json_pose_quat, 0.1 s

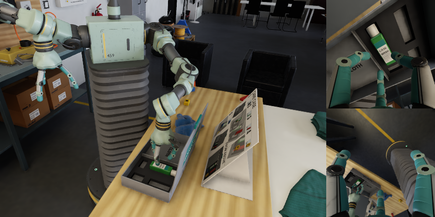R 396 -312 332, 0 0 -100, -86 50 0, 142, tips 0 -82 147, 71 41 147, -71 41 147. L 614 61 65, 6 -4 -100, 73 -68 7, 55, tips 0 36 147, 30 -18 146, -30 -18 147. Base. Camera 1294 -207 737, -80 31 -51, 34 94 4
{"right": {"position": [0.396, -0.312, 0.332], "rotation": [0.001, 0.498, -0.867, 0.000], "gripper": 0.142, "thumb": [0.000, -0.082, 0.147], "index": [0.071, 0.041, 0.147], "middle": [-0.071, 0.041, 0.147]}, "left": {"position": [0.614, 0.061, 0.065], "rotation": [0.028, 0.915, 0.402, 0.020], "gripper": 0.055, "thumb": [0.000, 0.036, 0.147], "index": [0.030, -0.018, 0.146], "middle": [-0.030, -0.018, 0.147]}, "base": [0.000, 0.000, 0.000]}

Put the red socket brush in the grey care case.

{"right": {"position": [0.395, -0.311, 0.332]}, "left": {"position": [0.572, 0.092, 0.107], "rotation": [0.025, 0.913, 0.406, 0.016], "thumb": [0.000, 0.036, 0.146], "index": [0.031, -0.018, 0.146], "middle": [-0.031, -0.018, 0.147]}}
